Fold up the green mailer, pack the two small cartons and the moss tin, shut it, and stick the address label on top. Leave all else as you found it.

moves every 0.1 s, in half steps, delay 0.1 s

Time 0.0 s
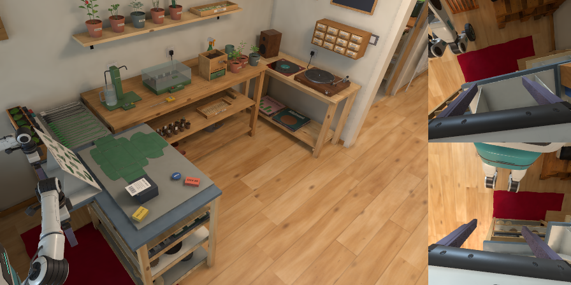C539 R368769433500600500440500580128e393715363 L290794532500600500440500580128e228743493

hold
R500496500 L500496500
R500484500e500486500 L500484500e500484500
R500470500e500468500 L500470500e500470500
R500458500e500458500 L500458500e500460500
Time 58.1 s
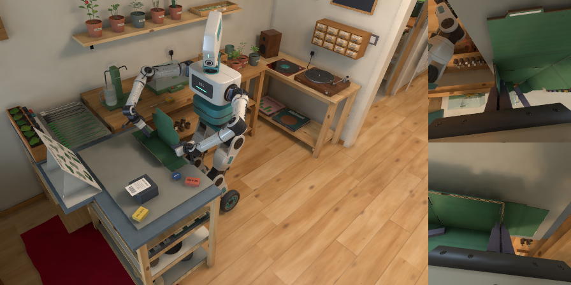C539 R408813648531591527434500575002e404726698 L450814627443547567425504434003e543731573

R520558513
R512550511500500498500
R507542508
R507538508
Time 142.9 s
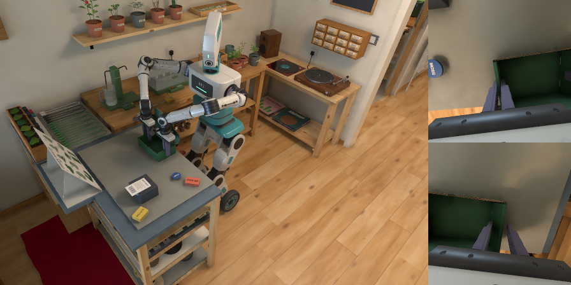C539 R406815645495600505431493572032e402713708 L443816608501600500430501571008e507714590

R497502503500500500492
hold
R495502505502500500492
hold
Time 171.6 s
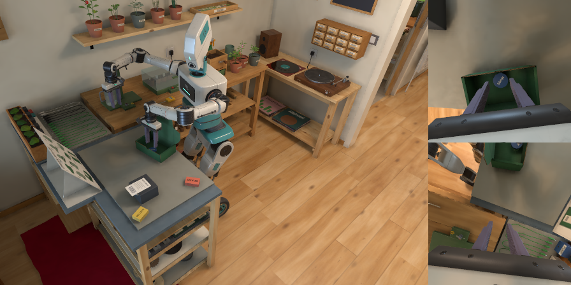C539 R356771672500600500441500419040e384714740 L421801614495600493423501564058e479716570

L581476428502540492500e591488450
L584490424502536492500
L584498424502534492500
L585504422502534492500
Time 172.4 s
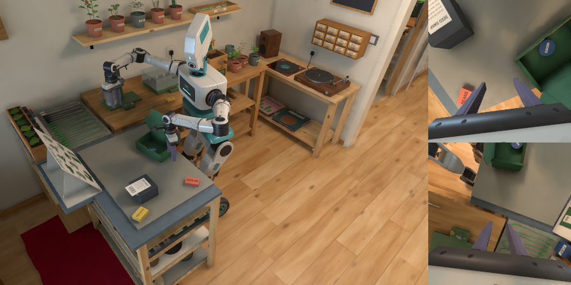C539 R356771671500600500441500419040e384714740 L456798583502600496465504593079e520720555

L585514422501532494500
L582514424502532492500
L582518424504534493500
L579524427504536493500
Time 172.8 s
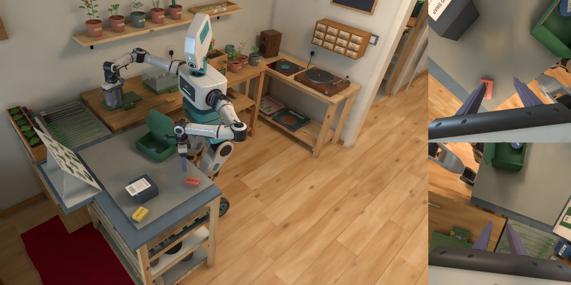C539 R356771671500600500441500419040e384714740 L475802566505600498489503599079e543728557

L564528442501534494500
L541526462501528494500
L518514482501516496500
L506504493
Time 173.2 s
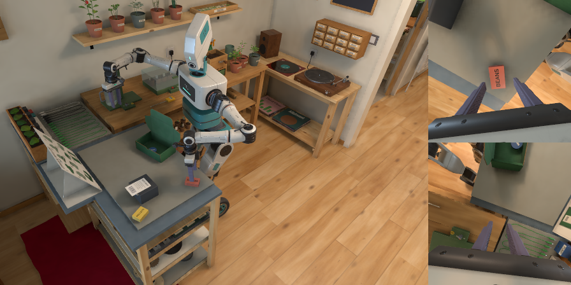C539 R356771671500600500441500419040e384714740 L487807555508600499512500599079e556733562

hold
hold
hold
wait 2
L494520501500502500500
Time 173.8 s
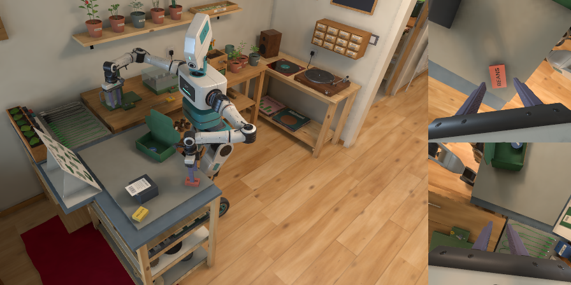C539 R356771671500600500441500419040e384714740 L488807555509600499513500599079e556733562

L488538499500504500500
L490542498500504500500
L494538499
L498534500
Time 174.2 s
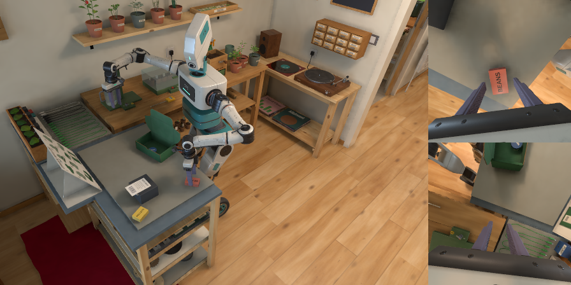C539 R356771671500600500441500419040e384714740 L486816555509600498515500599079e553733560

L500530500
L500518500
L500506500
hold
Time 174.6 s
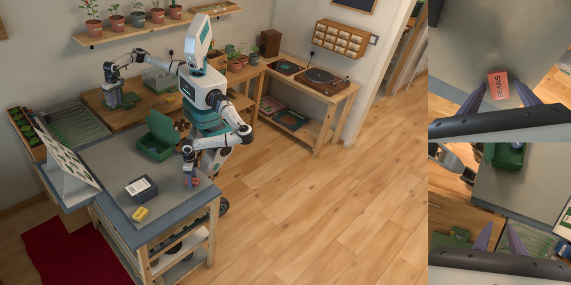C539 R356771671500600500441500419040e384714740 L486820555509600498515500599079e552734560

L500500500502500500460
L500500500502502500460
L500500500500502500460
hold
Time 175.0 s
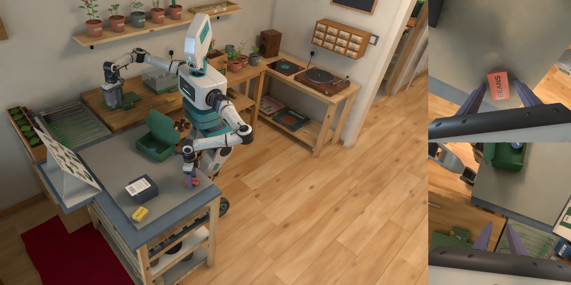C539 R356771671500600500441500419040e384714740 L486820555509600499516500599079e552734560

L500500500500500500460
L500500500500500500460
L500500500500500500490
L500500500500500500490
L500500500500500500490
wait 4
L489476495
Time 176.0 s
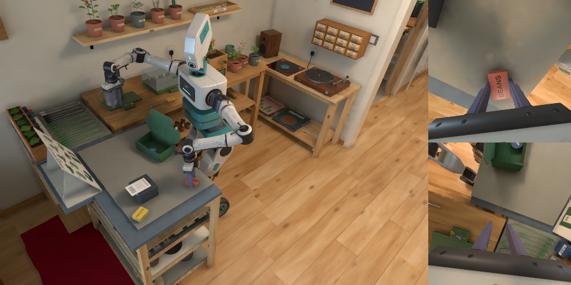C539 R356771671500600500441500419040e384714740 L486820555509600499516500599049e552734560

Re500502500 L474452490500498500500e481482492
L453432500500494500500
L437422515500488500500
L430432538500478500500
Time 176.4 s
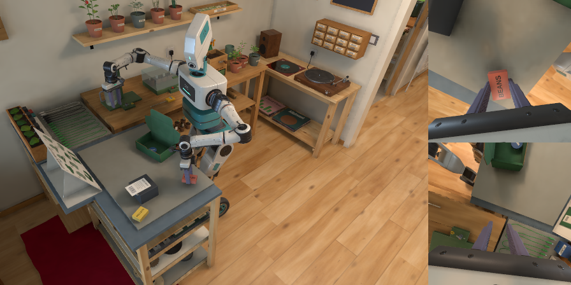C539 R356771671500600500441500419040e384714740 L480811554508600499514500599049e548730559

L424444555500470500500
L424456567500466500500
L426466578500462502500e419462497
L430476585502460502500e422466501
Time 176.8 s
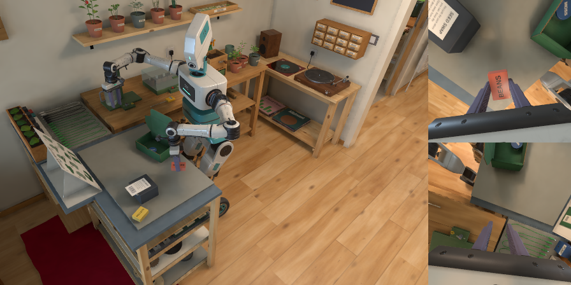C539 R356771671500600500441500419040e384714740 L463798565509600500493500600049e532723555

L434480588502458502500e419470507
L437488591502458502500e417474513
L440492595502458500500
L444498598502456500500
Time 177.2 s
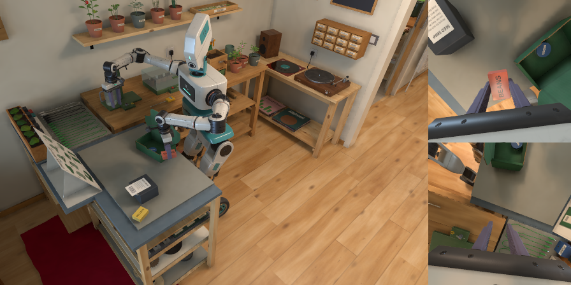C539 R356771671500600500441500419040e384714740 L447793587507600503458501591049e508715558

L450506600502454500500
L461516602502454500500
L474524601502456500500e430492532
L492528582502464500500e449492526
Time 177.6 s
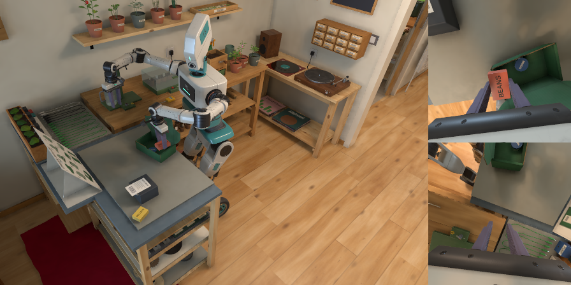C539 R356771671500600500441500419040e384714740 L437795606507600505433500574049e494713562

L506526557500474500500
L506516528502486500500
L502506509502496500500
L500500500
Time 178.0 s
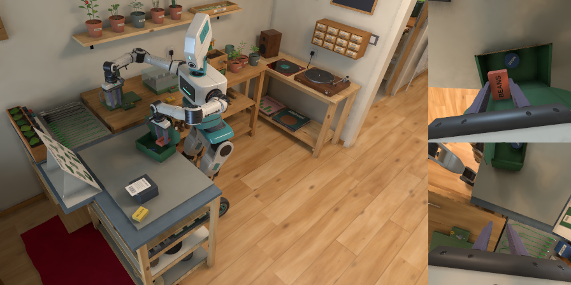C539 R356771671500600500441500419040e384714740 L436800620505600507419500559049e486712566

hold
hold
L500520498
L502542498498498500500
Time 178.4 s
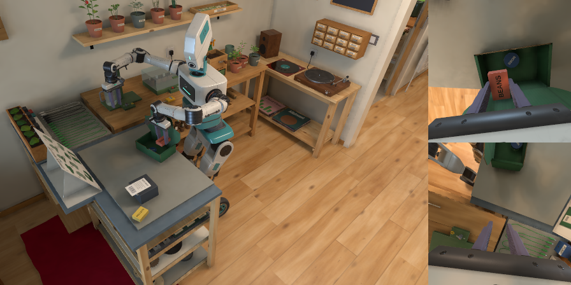C539 R356771671500600500441500419040e384714740 L436800620505600507419500559049e486712566

L502552498
L500554500
L500552500
L500546500
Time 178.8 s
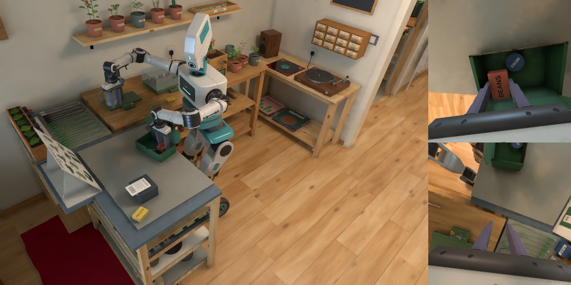C539 R356771671500600500441500419040e384714740 L437812620506600507419501558049e484717566

L500536500
L500526500500500500510
L500512500500500500504
hold
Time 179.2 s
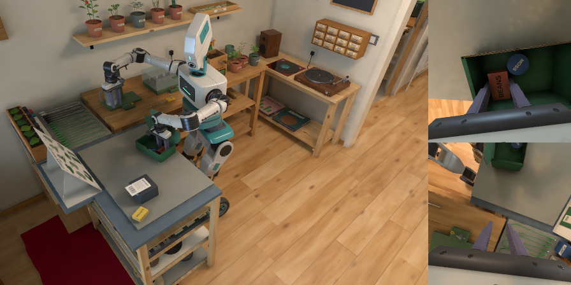C539 R356771671500600500441500419040e384714740 L437819619506600507419501558049e482722566

L500500500
hold
hold
hold
hold
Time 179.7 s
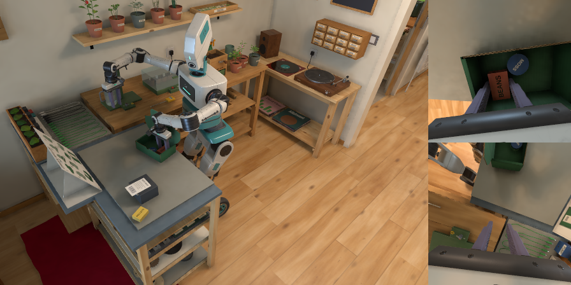C539 R356771671500600500441500419040e384714740 L437819620505600507419501558053e482722566

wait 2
L500472500
L500442500
L500424500
L499416496500500500522e523454499
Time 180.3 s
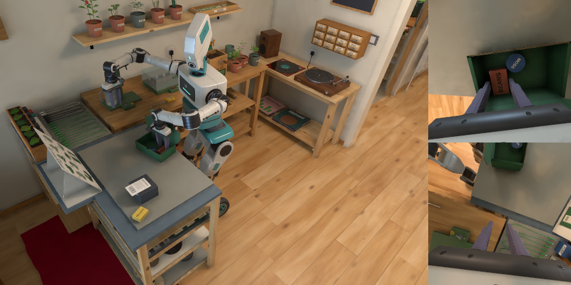C539 R356771671500600500441500419040e384714740 L437811619505600507419500558053e483719566

L490410469495498503500
L485408439491498504500
L482422414491496504500
L481440398490496506500
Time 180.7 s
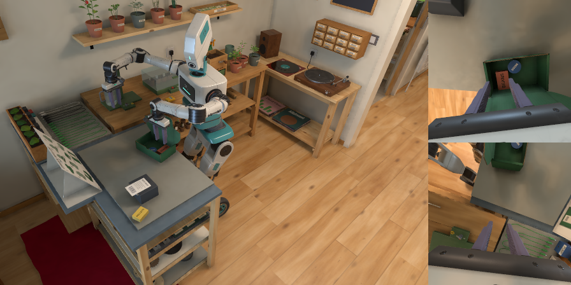C539 R356771671500600500441500419040e384714740 L434791610502600502418500557063e491709565

L482454387489498506500
L481466383487498505500
L481476379487496505500e533498491
L484484378488496508500e533500491
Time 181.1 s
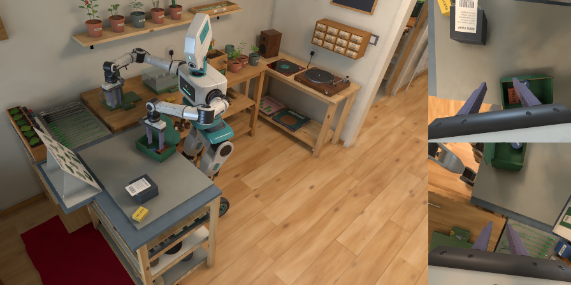C539 R356771671500600500441500419040e384714740 L431782585498600494417501555075e501708562

L484490376488498508500
L484494376488498508500
L484502376486496507500
L486506376486496507500
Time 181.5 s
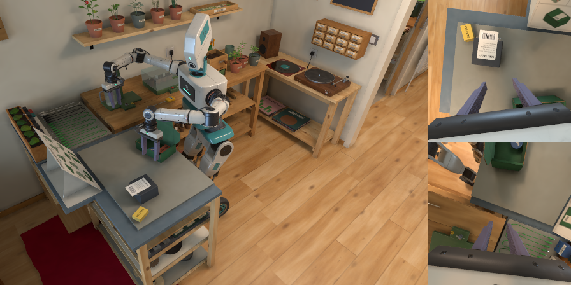C539 R356771671500600500441500419040e384714740 L428779557493599486415501553075e507709560

L486510378488498508500
L486516378488498508500
L486524378486496507500
L485528380486496509500e486518499
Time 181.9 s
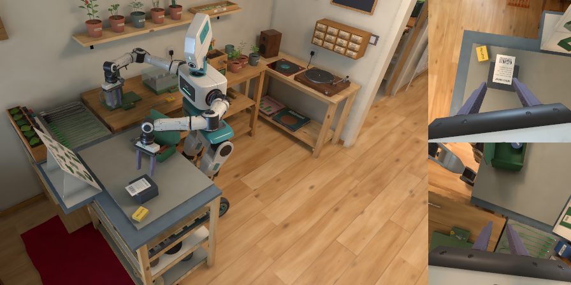C539 R356771671500600500441500419040e384714740 L425782530488597478414501551075e507713558

L487536382488498510500
L488546385486498509500
L490562395485498511500
L495574411485498511500
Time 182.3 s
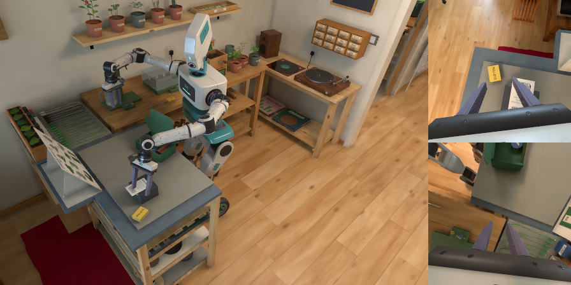C539 R356771671500600500441500419040e384714740 L423791504483594469413501549075e502719558

L498576442488498508500
L499568475490498506500
L497540493
hold
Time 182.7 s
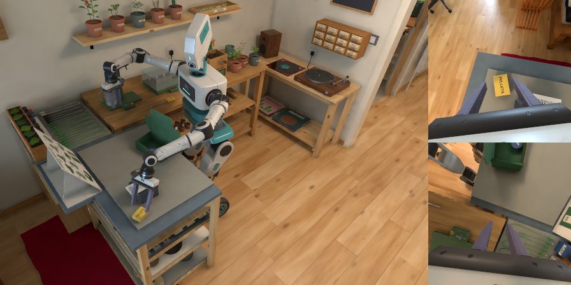C539 R356771671500600500441500419040e384714740 L424806493480590462412500548075e500729557

L498500502
hold
hold
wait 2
L496520499500498500497
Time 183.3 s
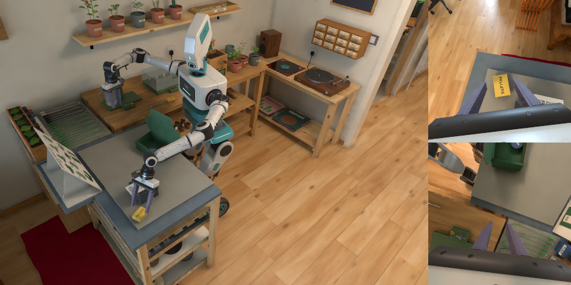C539 R356771671500600500441500419040e384714740 L423806493479590462412500548075e500729557

L494540501500496500500
L494544501
L498536500
L500532500
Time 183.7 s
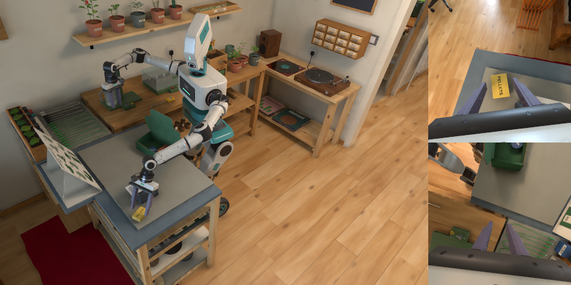C539 R356771671500600500441500419040e384714740 L423814493480590461411500546072e497734558

L500530500
L500520502
hold
hold
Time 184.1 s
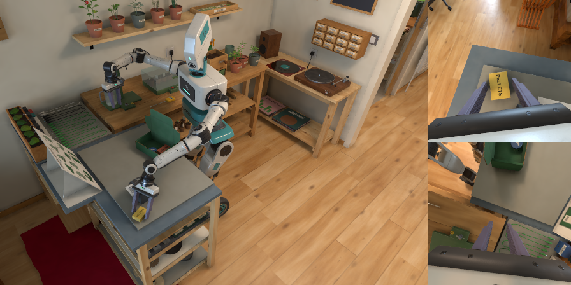C539 R356771671500600500441500419040e384714740 L422819494480590461411500546072e497736558

L500500498500498500460
L500500498500498500460
L500500500500500500460
hold
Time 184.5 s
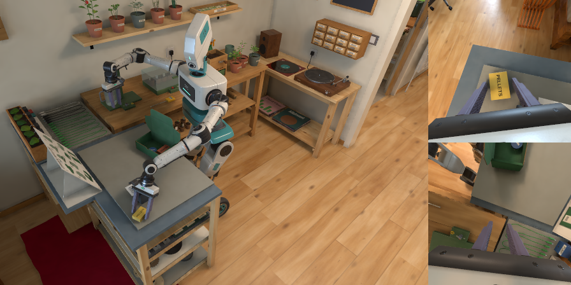C539 R356771671500600500441500419040e384714740 L422819493480590461411500545072e496736558

L500500500500500500460
L500500500500500500460
L500500500500500500490
L500500500500500500490
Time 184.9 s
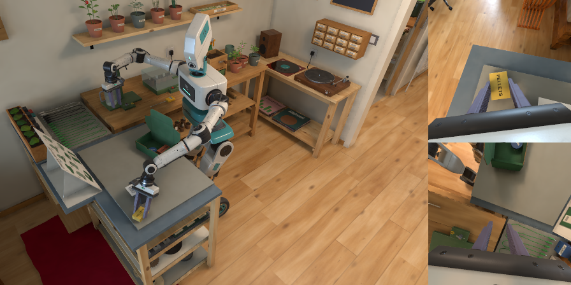C539 R356771671500600500441500419040e384714740 L422819493480590461411500545048e496736558

L500500500500500500490
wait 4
L488474491
L473446482
L461422491500504498500
L453410508499512494500
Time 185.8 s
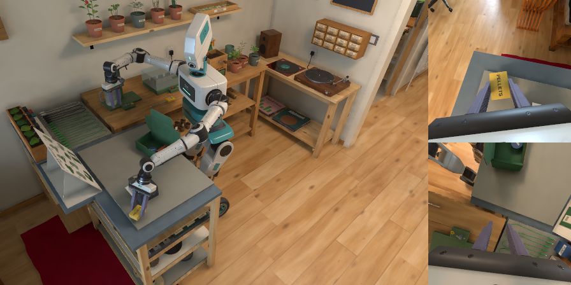C539 R356771671500600500441500419040e384714740 L419811491480590461411500546048e493735560

L455416535501530484500
L462432561502546474500
L471448576502554472500
L478458583506558473500
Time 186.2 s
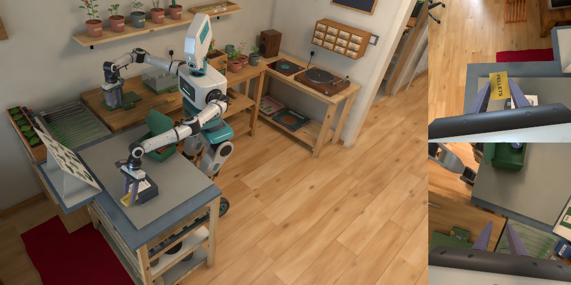C539 R356771671500600500441500419040e384714740 L409794501483593467427511568048e483728564

L483470588508558473500
L484476591508560475500
L488480592509560477500e487474512
L492482594509560477500
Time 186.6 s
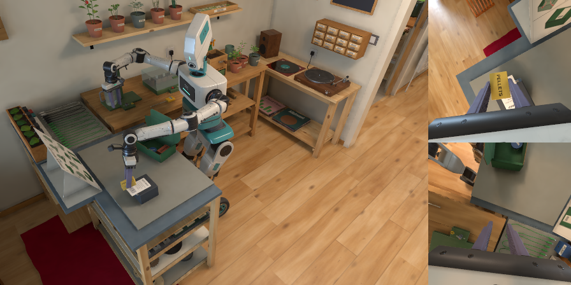C539 R356771671500600500441500419040e384714740 L405788520490597478468518593048e480722567

L494486595511560480500
L494488595512560482500
L495492597514560485500
L499494598514562485500
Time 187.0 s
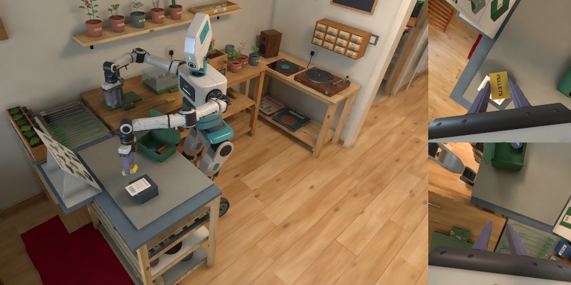C539 R356771671500600500441500419040e384714740 L403784541496599489516511598048e478718569

L499496598515562487500
L499498598517560487500
L501500598519560490500
L503502599518562492500
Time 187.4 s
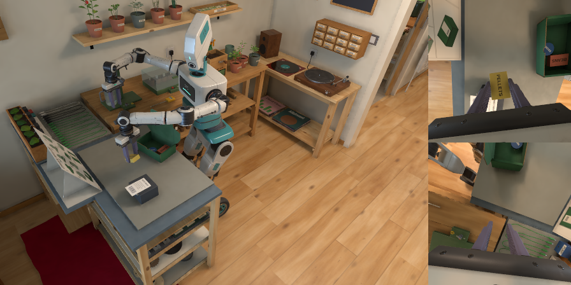C539 R356771671500600500441500419040e384714740 L403784563504600501560497580048e476717572

L506504602520562494500
L509506600519560496500
L509508600521560498500
L509510600523560499500
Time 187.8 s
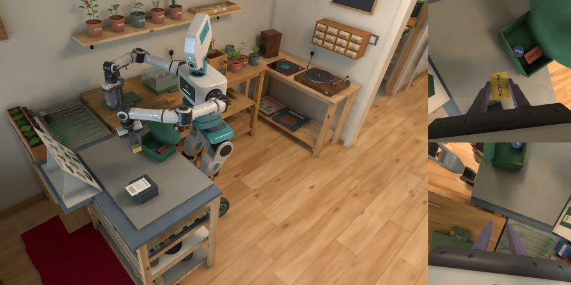C539 R356771671500600500441500419040e384714740 L404785586510599512590486542048e473719573

L511514601524560501500
L515518601524560501500
L519522600526558504500e485520511
L523526601527558506500
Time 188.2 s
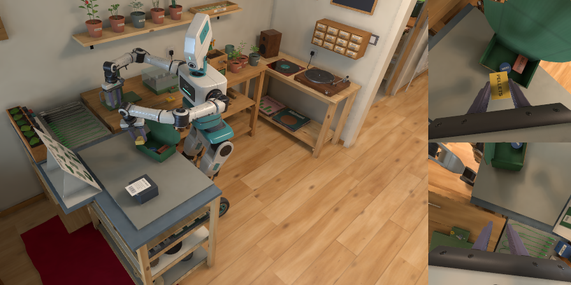C539 R356771671500600500441500419040e384714740 L407789611518595524598484488048e468724577

L529532601527558508500
L532536597527554508500
L530534578523544507500
L525528555517532506500
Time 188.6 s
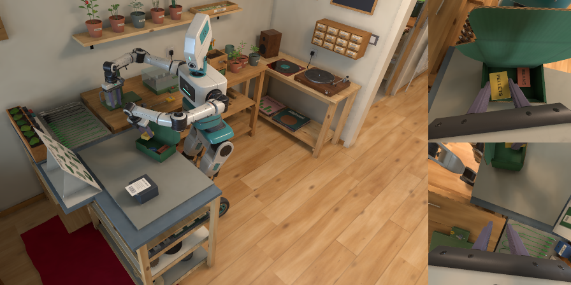C539 R356771671500600500441500419040e384714740 L413796630524591533587495451048e466730578

L514516528511516505500
L504506509
hold
hold
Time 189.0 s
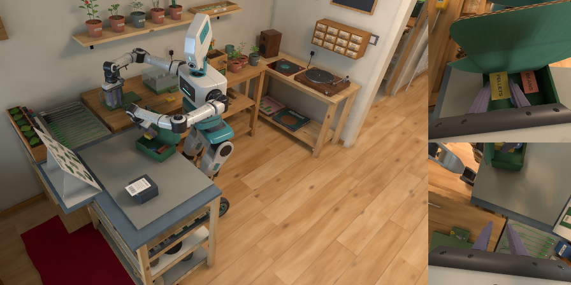C539 R356771671500600500441500419040e384714740 L415799635525590536582501442048e466735578

hold
L504520499498500498500
L507542497498502498500
L505554497
L500556498
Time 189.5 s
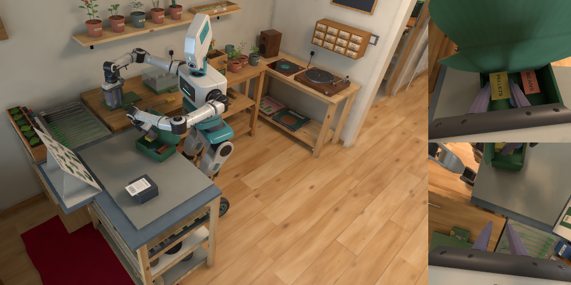C539 R356771671500600500441500419040e384714740 L416805635526590536581499441048e466737578

L500552500
L500546500
L500536498
L500526500500500500510
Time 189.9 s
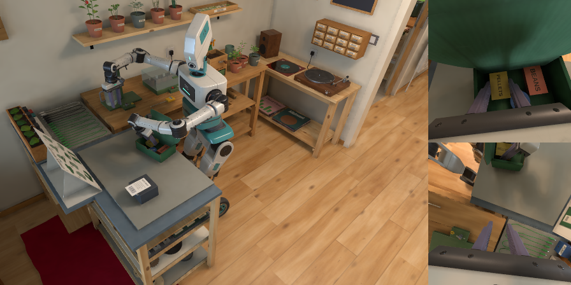C539 R356771671500600500441500419040e384714740 L417816635526590535581499441048e466743579

L500514500500500500506
L500504500
hold
hold
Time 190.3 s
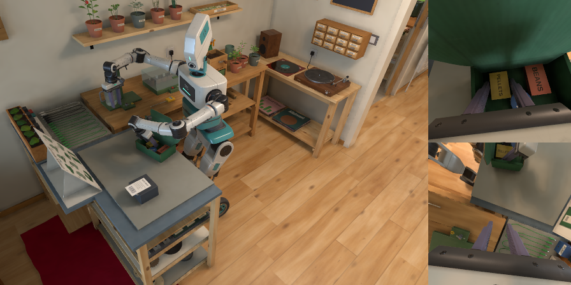C539 R356771671500600500441500419040e384714740 L416818635526590536581499441058e466745579

hold
hold
hold
L497470495
L492440490
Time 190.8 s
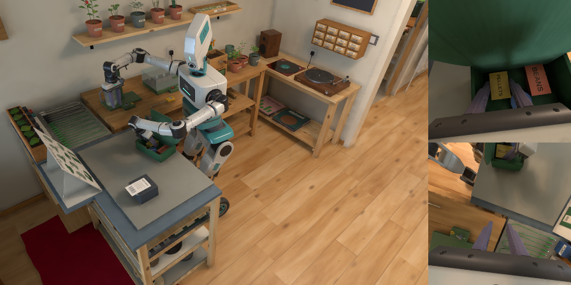C539 R356771671500600500441500419040e384714740 L417818635527590536581499441054e466745579

L487422485e494454499
R504500501 L488416481496496499486
R521506507502508502500 L497424477484476497500
R540510513503514503500 L510436474471456494500
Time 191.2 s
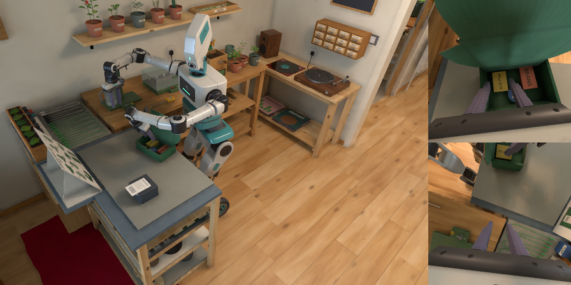C539 R357771672500600500440500420040e384714740 L414800631525591534583498445054e466736578

R553512518503514503500 L522446472467448493500
R559516519503514503500 L528454473466444495500
R563518520503516503500 L530462474468442497500
R563516520503514503500e505494522 L533466472469442499500
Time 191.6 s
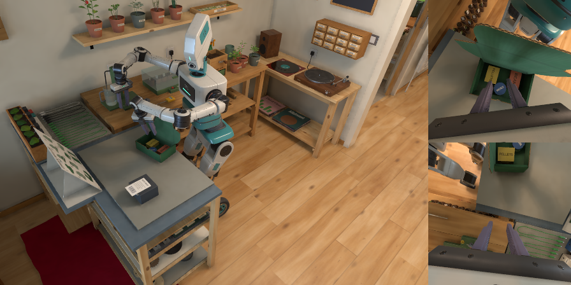C539 R369774676496600503431500427040e385714746 L419789625518597519598485485040e471723574

R563516520503514503500e505492515 L533468472469442501500
R561516520504514501500e503496513 L532470474471442504500
R555514518504516501500 L529474478472442506500
R546512514503516503500 L527478479474444509500
